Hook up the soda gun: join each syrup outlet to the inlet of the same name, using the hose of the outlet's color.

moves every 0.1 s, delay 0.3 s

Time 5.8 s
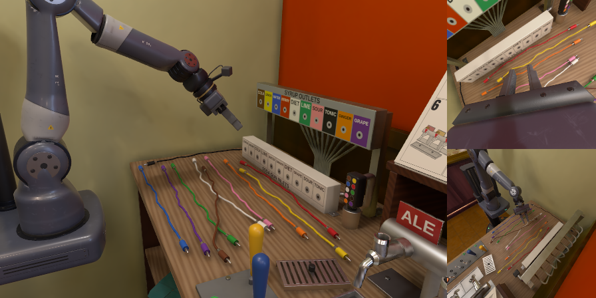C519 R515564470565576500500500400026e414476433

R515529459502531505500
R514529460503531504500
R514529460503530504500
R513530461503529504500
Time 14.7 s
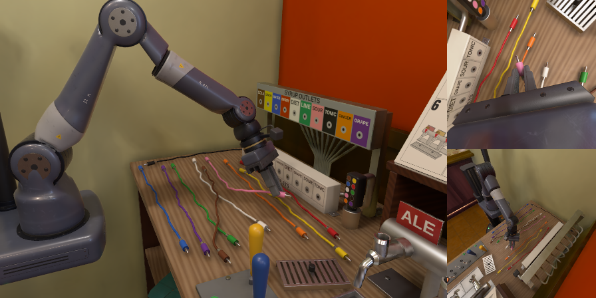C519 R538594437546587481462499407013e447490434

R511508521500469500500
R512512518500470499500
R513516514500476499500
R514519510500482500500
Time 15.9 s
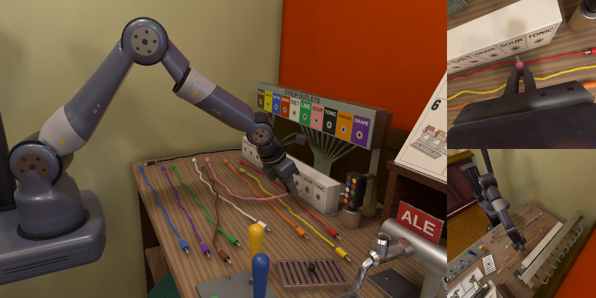C519 R552604454546586519539499408013e459500433

R501498501
R502497502501499500500
R502498502
R502499501
R503499502
R503499502
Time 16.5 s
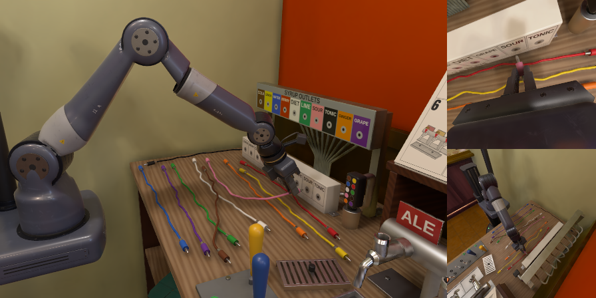C519 R553604455546586520540500408013e460501433

R503499502
R503498501
R502499500
hold
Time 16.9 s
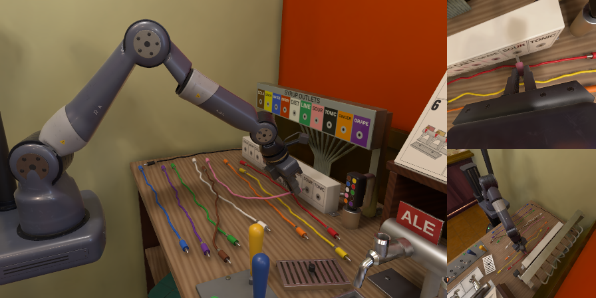C519 R554604455546586520540500408013e461502433

hold
hold
R502499501
R504499502
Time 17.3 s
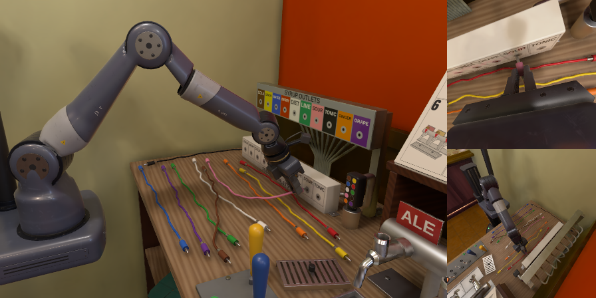C519 R555604456546586520540500408013e461502433

R507498503
R510498505
R511497507501500498500
R511497507
R511497506
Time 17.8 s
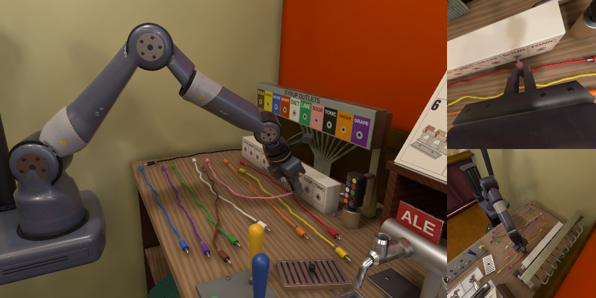C519 R557604456545587520540500408013e463504434

R512497507502499497500
hold
hold
hold
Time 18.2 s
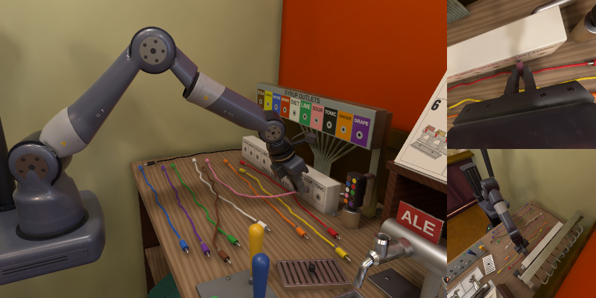C519 R558604457544588519540500408013e464505434

R513497507
R514497508
R514497508502500495500
hold
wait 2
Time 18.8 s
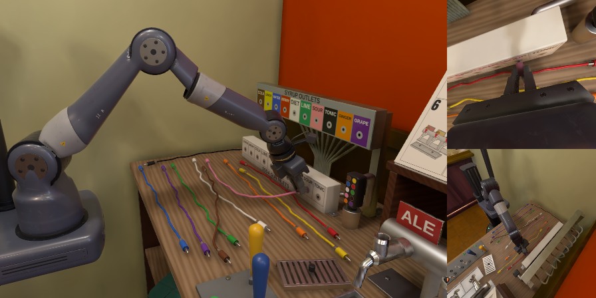C519 R558604457544588520540501408013e464506434

R513497507
hold
hold
R513497507
R514497508
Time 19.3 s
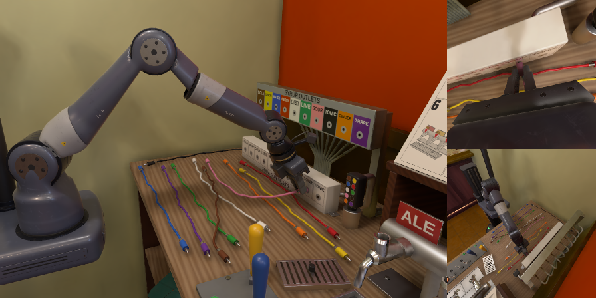C519 R559604457544587520540500408013e464506434

hold
R514497507
hold
hold
R505497503
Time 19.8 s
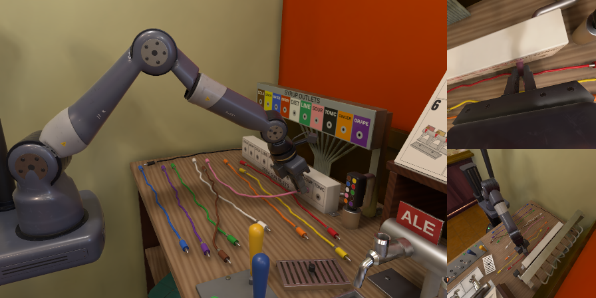C519 R559604457544588520540500408013e464506434

R498497500501500496500
R496497500
R496497500501499499500
hold
hold
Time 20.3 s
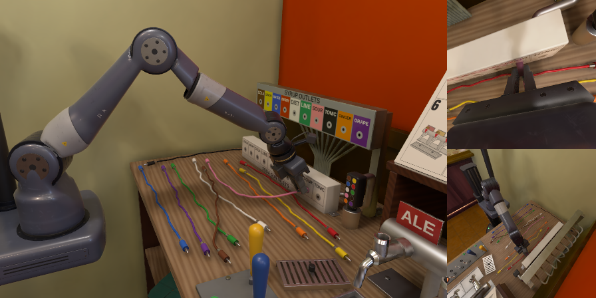C519 R559604457547586520539500408013e463504434

R498497500500500500513
hold
R499497500
hold
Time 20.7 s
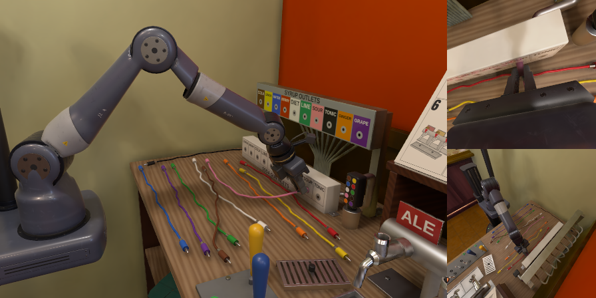C519 R559604457547586520540500408013e463504434

R500500500
hold
hold
hold
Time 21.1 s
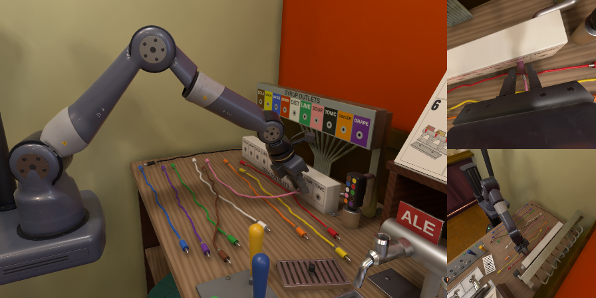C519 R559604457547586520540500408026e463504434

R493490499
R486480500501499500500
R474475513501494499500
R464478529500489499500
R458484541500483499500
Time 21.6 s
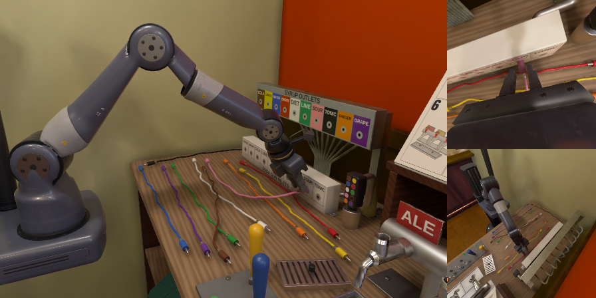C519 R556600457547586521540500408026e460501434

R456491547501477498500
R456496551502474498500
R458499551502475499500
R458500552502475499500
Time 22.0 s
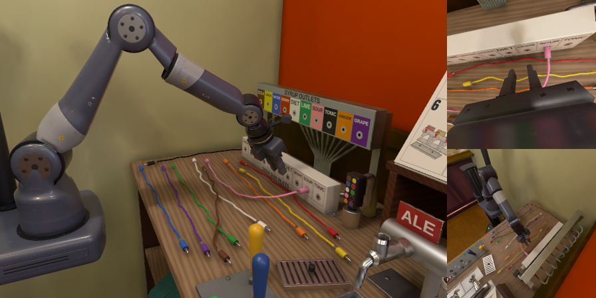C519 R539593474542585533562500421026e449492437

R458500551502475499500
R458499551503474499500
R458499551503474499500
R457500551503474499500
